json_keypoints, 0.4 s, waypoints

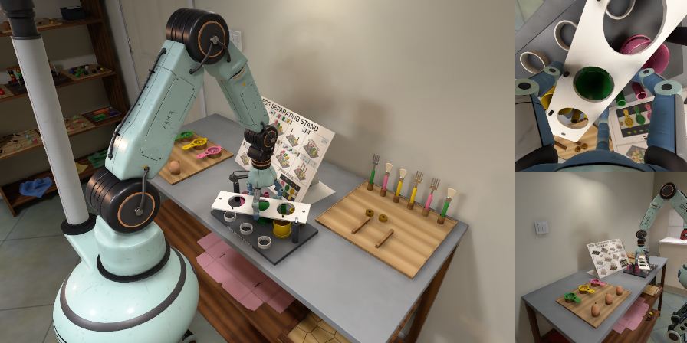R 405 -1 897, 0 0 -100, 89 46 0, 93, tips 0 -66 146, 43 29 147, -37 27 146. Base. Camera -199 -613 1596, 58 60 -55, 71 -70 -2
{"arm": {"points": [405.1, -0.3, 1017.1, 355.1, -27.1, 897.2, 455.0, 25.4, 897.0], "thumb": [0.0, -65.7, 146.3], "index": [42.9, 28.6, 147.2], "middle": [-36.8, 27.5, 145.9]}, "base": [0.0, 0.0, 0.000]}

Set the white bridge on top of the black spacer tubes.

{"arm": {"points": [405.5, -0.7, 1033.7, 362.4, -23.8, 913.9, 448.3, 21.3, 913.6], "thumb": [0.0, -50.2, 147.2], "index": [36.6, 21.2, 147.1], "middle": [-29.5, 16.7, 144.8]}, "base": [0.0, -0.2, 0.000]}
